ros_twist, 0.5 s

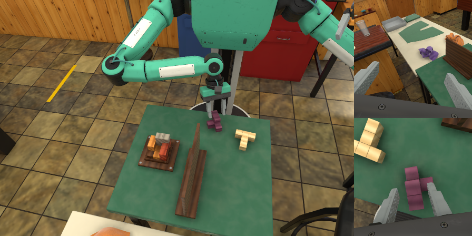R 438 -3 969, 33 16 -93, 43 -90 0, 48. L 448 346 1365, 87 -34 -34, -46 -81 -36, 110. Base. Camera 1068 16 1723, -60 -18 -78, -22 97 -6

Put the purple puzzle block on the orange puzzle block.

right_twist: {linear: {x: 0.012, y: 0.007, z: -0.036}, angular: {x: 0.00, y: 0.00, z: 0.00}}
right_gripper: {position: 0.048}
left_twist: {linear: {x: 0.000, y: 0.000, z: 0.000}, angular: {x: 0.00, y: 0.00, z: 0.00}}
left_gripper: {position: 0.110}
cmd_vel: {linear: {x: 0.000, y: 0.000}, angular: {z: 0.000}}
